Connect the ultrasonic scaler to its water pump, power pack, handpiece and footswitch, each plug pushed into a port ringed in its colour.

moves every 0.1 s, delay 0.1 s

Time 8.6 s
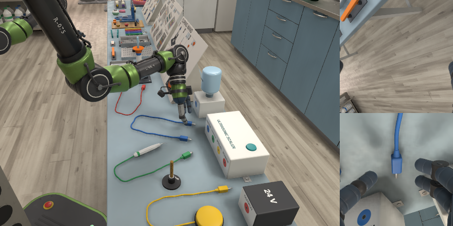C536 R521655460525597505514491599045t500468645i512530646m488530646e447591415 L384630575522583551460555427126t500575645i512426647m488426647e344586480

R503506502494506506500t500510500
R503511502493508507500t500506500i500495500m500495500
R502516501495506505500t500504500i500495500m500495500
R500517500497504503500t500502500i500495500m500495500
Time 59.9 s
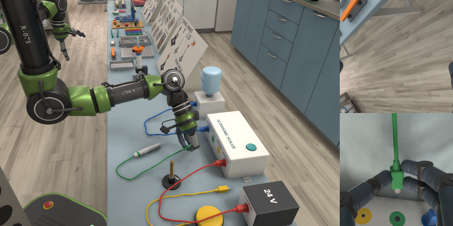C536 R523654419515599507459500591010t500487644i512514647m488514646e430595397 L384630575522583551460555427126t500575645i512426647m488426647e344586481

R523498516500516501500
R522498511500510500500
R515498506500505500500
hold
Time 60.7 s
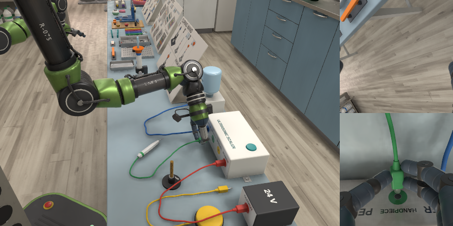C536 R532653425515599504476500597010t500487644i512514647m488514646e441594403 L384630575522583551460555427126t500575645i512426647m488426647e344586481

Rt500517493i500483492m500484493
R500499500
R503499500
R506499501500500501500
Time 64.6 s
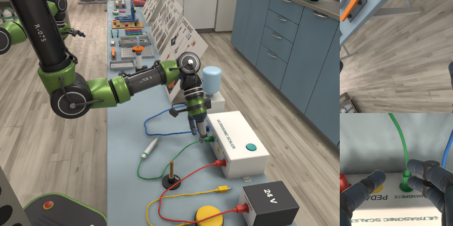C536 R529645415515599504477500597025t500478646i512521647m488521646e436595399 L384630575522583551460555427126t500575645i512426647m488426647e344586481

R523500436500504499500
R524501436500503499500
R523502437500503499500
R519512444499503499500
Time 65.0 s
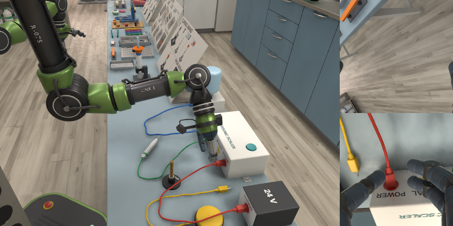C536 R537645394516599504481499598025t500478646i512521647m488521646e440594398 L384630575522583551460555427126t500575645i512426647m488426647e344586481

R513521453
R507520470499501499500
hold
R500503496
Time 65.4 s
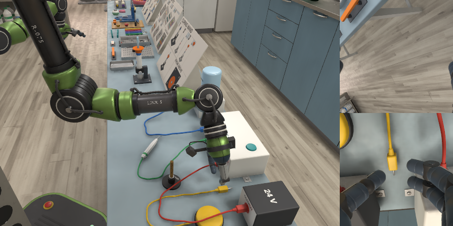C536 R541651379516599503483500599025t500478646i512521647m488521646e443594396 L384630575522583551460555427126t500575645i512426647m488426647e344586481

hold
hold
hold
R503510500500501500500
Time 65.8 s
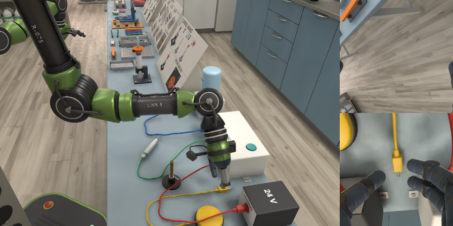C536 R541651379517599503483500599025t500478646i512521647m488521646e443594396 L384630575522583551460555427126t500575645i512426647m488426647e344586481

R506519501
R506525501
R503523501
R501518500
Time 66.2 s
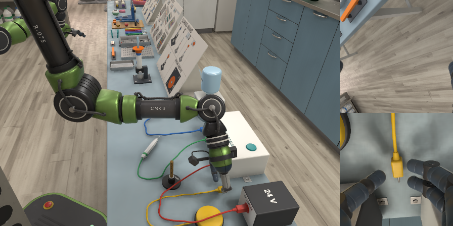C536 R543659379517599503484500599025t500478646i512521647m488521646e446593396 L384630575522583551460555427126t500575645i512426647m488426647e344586481

R499513500
R499508499
hold
hold
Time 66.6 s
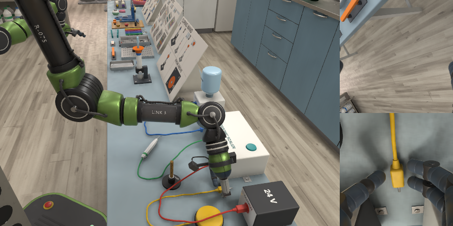C536 R543662379517599503484500599025t500478646i512521647m488521646e446593396 L384630575522583551460555427126t500575645i512426647m488426647e344586481

R499499500t500505500i500496500m500497500
Rt500506500i500495500m500496500
Rt500506500i500495500
Rt500506500i500495500m500496500
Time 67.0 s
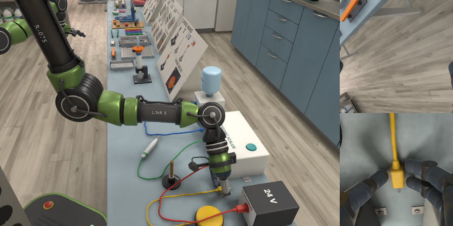C536 R543662379517599503484500599017t500483646i512517647m488518646e446593396 L384630575522583551460555427126t500575645i512426647m488426647e344586481

Rt500506500i500495500m500496500
Rt500501500i500495500m500496501
Rt500506497i500496498m500497499
Rt500517491i500488494m500489495
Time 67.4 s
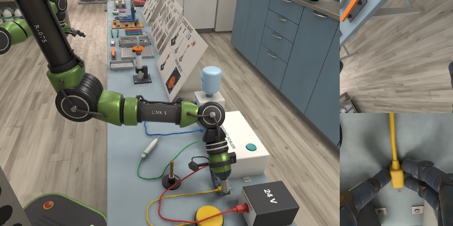C536 R543662379517599503484500599013t500485646i512515647m488515647e446593396 L384630575522583551460555427126t500575645i512426647m488426647e344586481

Rt500527485i500481491m500481491
Rt500528484i500477490m500479490
Rt500526485i500477489
Rt500525486m500478490
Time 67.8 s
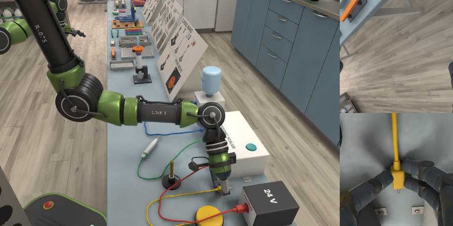C536 R543663379517599503484500599009t500489644i512515646m488515646e446593396 L384630575522583551460555427126t500575645i512426647m488426647e344586481

Rt500523488i500478490m500480491
Rt500517492i500483493m500485493
hold
hold
R496485500
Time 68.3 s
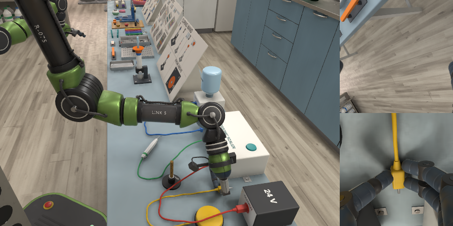C536 R543662379517599503484500599010t500488644i512515646m488515646e446593396 L384630575522583551460555427126t500575645i512426647m488426647e344586481

R493470502
R490459505500499500500
R489458509t500519491i500482492m500483493
R489466519500498500500t500521490i500479491m500481492
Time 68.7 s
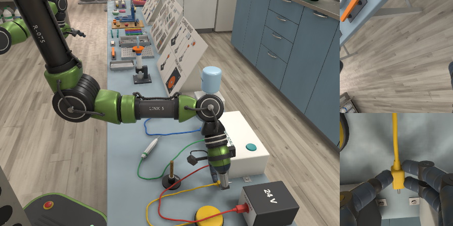C536 R541653380517598503484500599010t500488644i512515646m488515646e442594396 L384630575522583551460555427126t500575645i512426647m488426647e344586481

R488476530t500524488i500477490m500479491
R488487539500498500500t500525487i500476489m500478490
R488495543500498501500
R489499544
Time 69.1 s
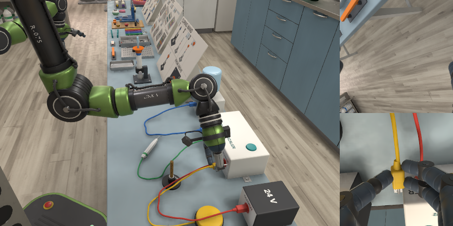C536 R537645392517599502481501598009t500488644i512515646m488515646e439594398 L384630575522583551460555427126t500575645i512426647m488426647e344586481

R490502544501498500500t500522489i500479490m500480491
R490507539501498500500t500517493i500483493m500484494
R491514532
R495519521
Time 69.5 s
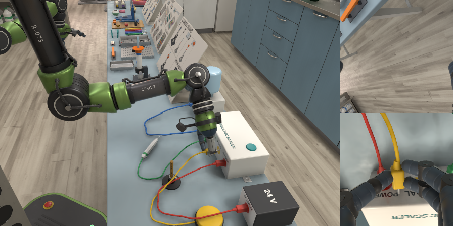C536 R534647405517599503480501598010t500488644i512515646m488515646e438595399 L384630575522583551460555427126t500575645i512426647m488426647e344586481

R499521512t500518492
R500515505
R500508502
hold
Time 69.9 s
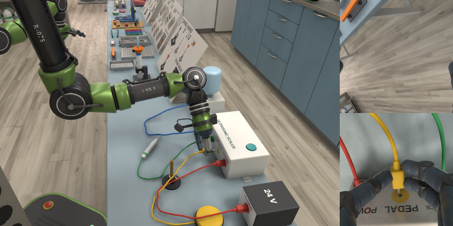C536 R534653410516599503479500598010t500488645i512515646m488515646e439594400 L384630575522583551460555427126t500575645i512426647m488426647e344586481

hold
hold
R502499500500499500500
R505499500
R508499501
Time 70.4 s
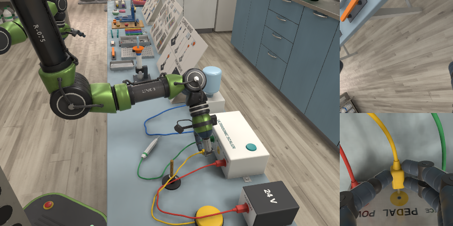C536 R534653410516599504479500598010t500488645i512515646m488515646e439594400 L384630575522583551460555427126t500575645i512426647m488426647e344586481

R508499501
R508499501
R508499501
R509498502
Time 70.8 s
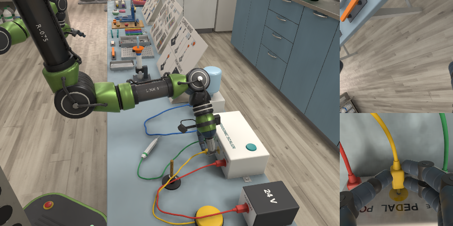C536 R537653411516599504478500598010t500488645i512515646m488515646e442594401 L384630575522583551460555427126t500575645i512426647m488426647e344586481

R511498502500500499500
R513498503501500498500t500520490i500480491m500482492
R514498503501499497500t500523489i500478490m500480491
R512497503t500525486i500476488m500478489
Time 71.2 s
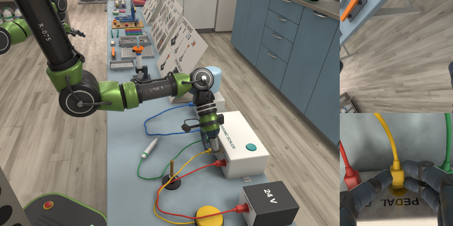C536 R540653411516599504478500598010t500488645i512515646m488515646e445593401 L384630575522583551460555427126t500575645i512426647m488426647e344586481

hold
hold
Rt500525487
hold
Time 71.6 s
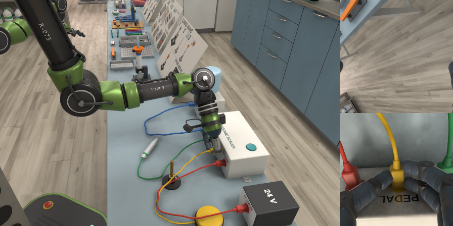C536 R541653411517598504478500597009t500488644i512515646m488514646e445593402 L383630575522583551460556427126t500575645i512426647m488426647e344586481

hold
R502498500500501500500
R498499499500501501500t500527485i500478490m500480491
R497499499
R497499499500500501500
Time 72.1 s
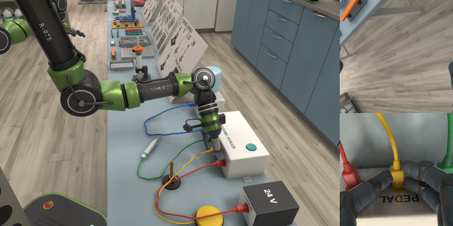C536 R541653411516599504478500598009t500488644i512515646m488514646e445593402 L384630575522583551460555427126t500575645i512426647m488426647e344586481

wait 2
Rt500521489i500482493m500484493
Rt500515493i500487495m500488495
R499499500t500505498i500495499m500496499
Rt500499500i500501500m500501500
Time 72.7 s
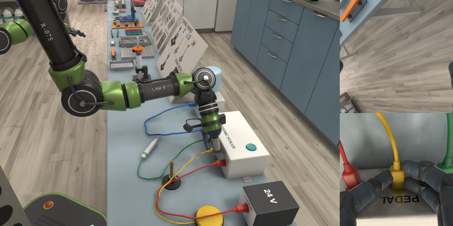C536 R541653411516599504478500598010t500487645i512515647m488515646e445593402 L384630575522583551460555427126t500575645i512426647m488426647e344586481

Rt500498500i500502500m500502500
Rt500497500i500503500m500503500
Rt500497500i500504500m500504500
Ri500503500m500503500
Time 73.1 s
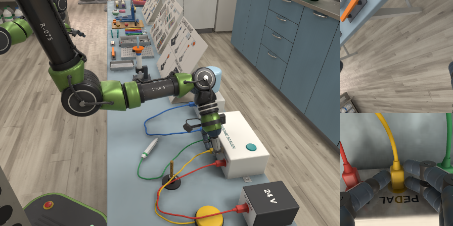C536 R540653411516599504478500598018t500484645i512519647m488519646e445593402 L384630575522583551460555427126t500575645i512426647m488426647e344586481

R500499499t500497500i500501500m500501500
R499496499t500496500i500501500m500501500
R495482499t500496500i500501500m500501500
R489467500500499501500t500495500i500503499m500503500
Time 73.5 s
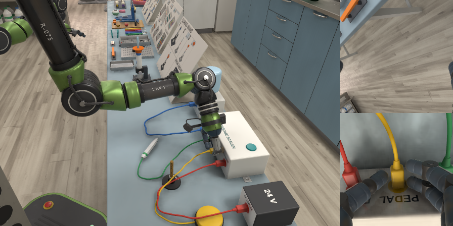C536 R540652411516599503478500598023t500480645i512520647m488520646e445593401 L384630575522583551460555427126t500575645i512426647m488426647e344586481

R478462507500495502500t500493500i500506499m500506500
R467467517499489503500i500505500
R457479527499484503500
R452488532499481503500
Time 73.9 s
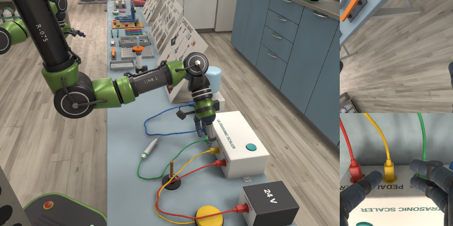C536 R531641416513599504468500595034t500473645i512525646m488525646e438594400 L384630575522583551460555427126t500575645i512426647m488426647e344586481

R451496532499479503500i500501500
R452500529499478503500
R456503522499478503500
R459506516499478503500
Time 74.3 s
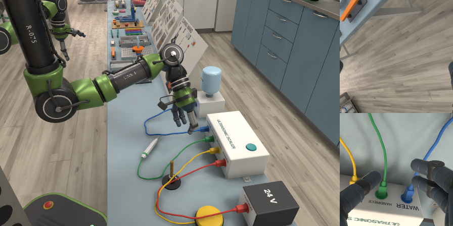C536 R514640427508600505446501584036t500473645i512526646m488526646e426595395 L384630575522583551460555427126t500575645i512426647m488426647e344586481

R462509510499478502500
R464510508499478502500
R465512506499478502500
R465514505499479502500
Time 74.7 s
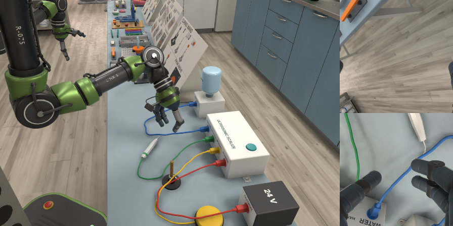C536 R501643430505600505425500567036t500473645i512526646m488526646e417594388 L384630575522583551460555427126t500575645i512426647m488426647e344586481

R465521502498481502500
R468527500498484502500
R477522499499489501500
hold
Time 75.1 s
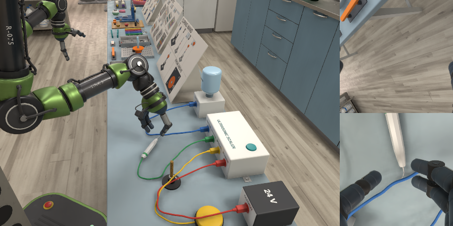C536 R491651431502600502414500550036t500473645i512526646m488526646e410592381 L384630575522583551460555427126t500575645i512426647m488426647e344586481

hold
hold
hold
R501513499
R503524497
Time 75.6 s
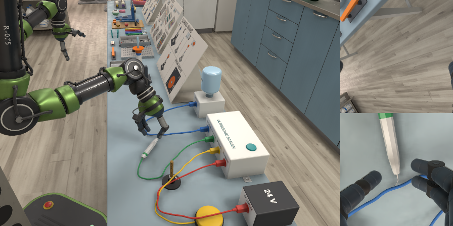C536 R490653431502600503413500549036t500473645i512526646m488526646e410592380 L384630575522583551460555427126t500575645i512426647m488426647e344586481

R506529495500503500500
R509524493500506500500
R511514492500510500500
R512506491500512500500
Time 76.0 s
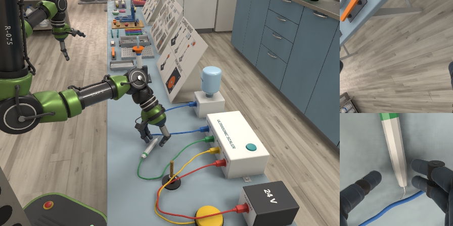C536 R492662429501600503416500554036t500473645i512526646m488526646e411593383 L384630575522583551460555427126t500575645i512426647m488426647e344586481

R512501491500514499500
R511499492500514499500t500495500i500505500m500505500
R507494494500510500500t500490500i500510500m500510500
R504486497
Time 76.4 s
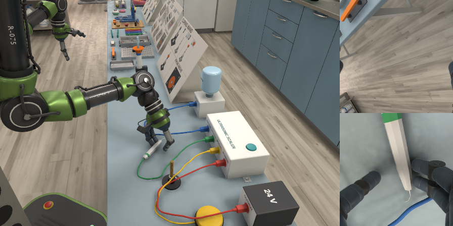C536 R496661426502600503426500567047t500467645i512532647m488532647e413593386 L384630575522583551460555427126t500575645i512426647m488426647e344586481

R501471499
R500457499
R500445499
R500439499
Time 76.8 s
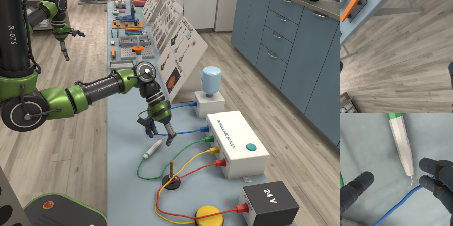C536 R497649426502600503426500567055t500463645i512535646m488536646e413593385 L384630575522583551460555427126t500575645i512426647m488426647e344586481

R499438499
R499443500
R499461500
hold
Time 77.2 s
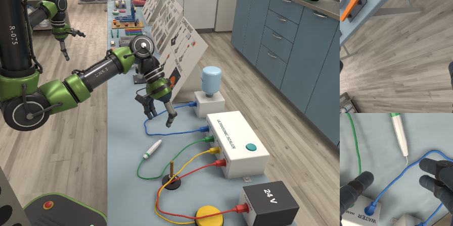C536 R497629426502600503426500567055t500463645i512535646m488536646e415594387 L384630575522583551460555427126t500575645i512426647m488426647e344586481

R500494499
hold
hold
hold
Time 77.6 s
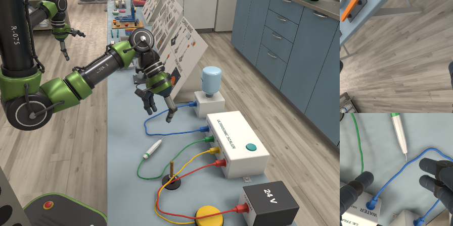C536 R497628426502600503426500567055t500463645i512535646m488536646e415594387 L384630575522583551460555427126t500575645i512426647m488426647e344586481

hold
hold
hold
hold
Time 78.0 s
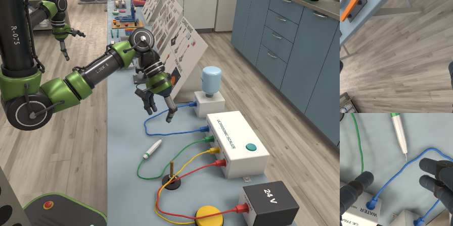C536 R497628426502600503426500567055t500463645i512535646m488536646e415594387 L384630575522583551460555427126t500575645i512426647m488426647e344586481

hold
hold
hold
hold
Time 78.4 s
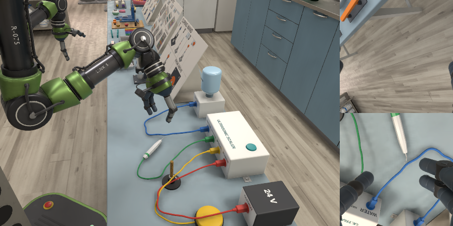C536 R497628426502600503426500567055t500463645i512535646m488536646e415594387 L384630575522583551460555427126t500575645i512426647m488426647e344586481

done
